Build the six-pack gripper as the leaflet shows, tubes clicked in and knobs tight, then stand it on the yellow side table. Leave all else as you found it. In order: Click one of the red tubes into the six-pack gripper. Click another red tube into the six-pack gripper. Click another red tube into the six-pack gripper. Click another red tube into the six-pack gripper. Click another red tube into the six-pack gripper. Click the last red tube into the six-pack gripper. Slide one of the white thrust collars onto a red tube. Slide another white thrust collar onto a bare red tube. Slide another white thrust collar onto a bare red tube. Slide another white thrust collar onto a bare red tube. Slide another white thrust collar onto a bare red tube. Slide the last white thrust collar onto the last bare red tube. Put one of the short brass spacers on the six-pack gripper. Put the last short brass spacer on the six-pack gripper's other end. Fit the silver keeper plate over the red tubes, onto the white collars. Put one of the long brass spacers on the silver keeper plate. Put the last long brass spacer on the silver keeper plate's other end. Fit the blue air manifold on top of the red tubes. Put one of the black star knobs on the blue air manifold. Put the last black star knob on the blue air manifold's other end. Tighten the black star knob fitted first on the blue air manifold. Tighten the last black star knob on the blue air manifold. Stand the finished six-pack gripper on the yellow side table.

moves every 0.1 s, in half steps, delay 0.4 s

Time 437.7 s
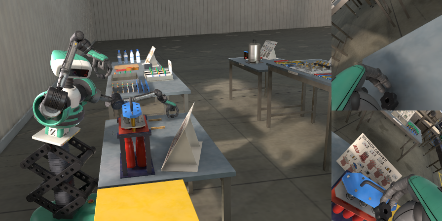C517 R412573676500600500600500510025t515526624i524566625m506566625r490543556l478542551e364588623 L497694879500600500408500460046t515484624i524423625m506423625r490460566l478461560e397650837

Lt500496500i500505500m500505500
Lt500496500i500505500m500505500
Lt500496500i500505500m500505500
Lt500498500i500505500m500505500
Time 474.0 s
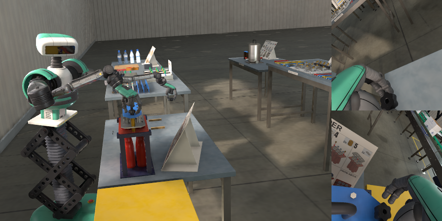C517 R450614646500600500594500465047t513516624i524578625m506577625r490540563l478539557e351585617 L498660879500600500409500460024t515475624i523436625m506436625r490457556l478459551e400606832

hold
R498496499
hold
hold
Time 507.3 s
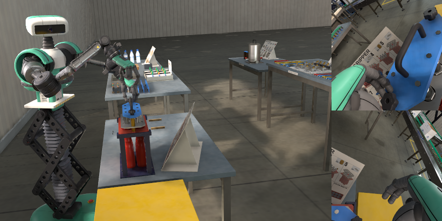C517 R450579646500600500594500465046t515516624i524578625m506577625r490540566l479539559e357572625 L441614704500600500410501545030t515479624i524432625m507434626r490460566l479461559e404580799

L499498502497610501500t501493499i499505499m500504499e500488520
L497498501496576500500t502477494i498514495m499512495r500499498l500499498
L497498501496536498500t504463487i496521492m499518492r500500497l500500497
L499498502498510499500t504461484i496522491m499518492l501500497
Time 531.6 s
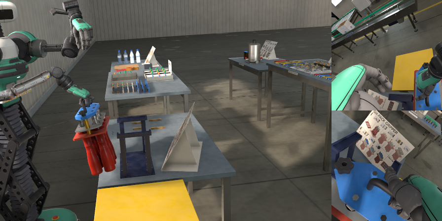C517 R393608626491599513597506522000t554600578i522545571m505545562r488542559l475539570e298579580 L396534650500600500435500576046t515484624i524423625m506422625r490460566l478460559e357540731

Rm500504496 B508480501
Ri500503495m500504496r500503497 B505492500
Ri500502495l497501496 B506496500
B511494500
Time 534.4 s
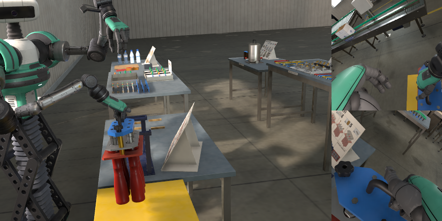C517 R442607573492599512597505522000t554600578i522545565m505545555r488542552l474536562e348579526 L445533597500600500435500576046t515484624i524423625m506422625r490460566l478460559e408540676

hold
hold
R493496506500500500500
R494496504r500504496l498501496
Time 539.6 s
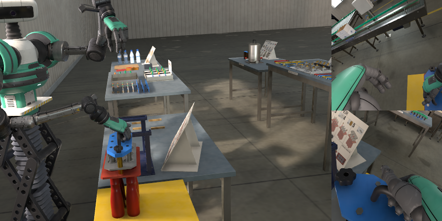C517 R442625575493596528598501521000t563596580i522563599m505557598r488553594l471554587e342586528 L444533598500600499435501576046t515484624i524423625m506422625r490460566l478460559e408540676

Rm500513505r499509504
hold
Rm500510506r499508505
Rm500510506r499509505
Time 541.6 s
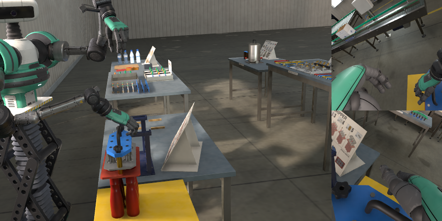C517 R445614576491596528598503521000t564596580i523581605m504592616r486585608l469569591e347582527 L445533598500600499435500576046t515484624i524423625m506422625r490460566l478460559e408540676

R404458480
R432472485
R467488494
hold
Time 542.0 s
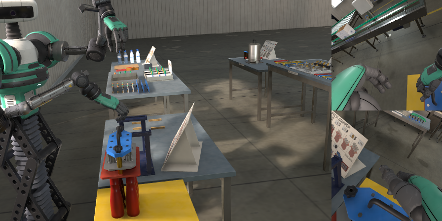C517 R431599573492596527598503521000t564596580i523581605m504585611r487579606l469569591e336576519 L444533598500600499435501576046t515484624i524423625m506422625r490460566l478460559e408540676

hold
R500504500
hold
hold
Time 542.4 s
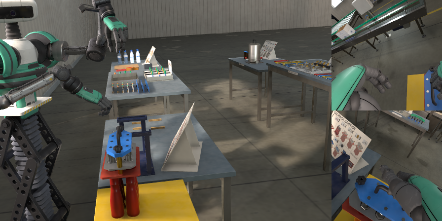C517 R420594570491596528598503521000t564596580i523581605m504584611r487579606l469569591e329572514 L444533598500600499435501576046t515484624i524423625m506422625r490460566l478460559e408540676

hold
hold
hold
hold
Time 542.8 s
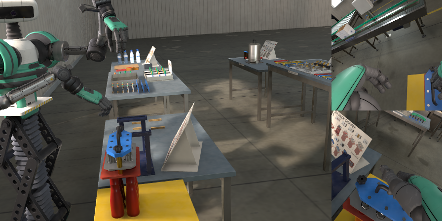C517 R420595570490596528598504521000t564596580i523581605m504584611r487579606l469569591e329572514 L445533598500600499435501576046t515484624i524423625m506422625r490460566l478460559e408540676

hold
hold
hold
hold
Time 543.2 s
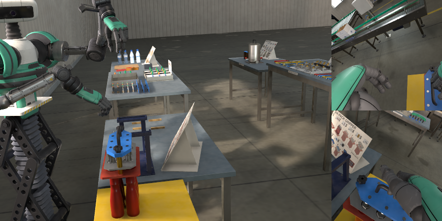C517 R420595570490596528598504521000t564596580i523581605m504584611r487579606l469569591e329572514 L444533598500600499435501576046t515484624i524423625m506422625r490460566l478460559e408540676

L500500500
hold
hold
hold
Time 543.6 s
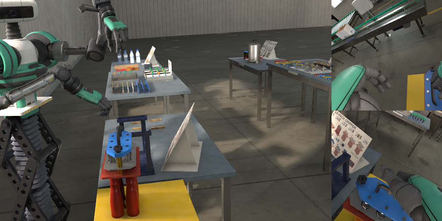C517 R420595570490596528598504521000t564596580i523581605m504584611r487579606l469569591e329572514 L444533598500600499435501576046t515484624i524423625m506422625r490460566l478460559e408540676

hold
hold
hold
hold
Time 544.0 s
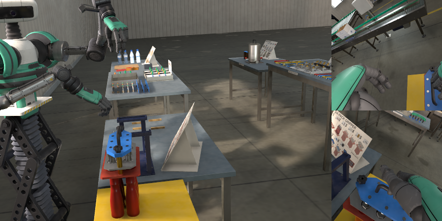C517 R420595570490596528598504521000t564596580i523581605m504584611r487579606l469569591e329572514 L444533598500600499435501576046t515484624i524423625m506422625r490460566l478460559e408540676

done
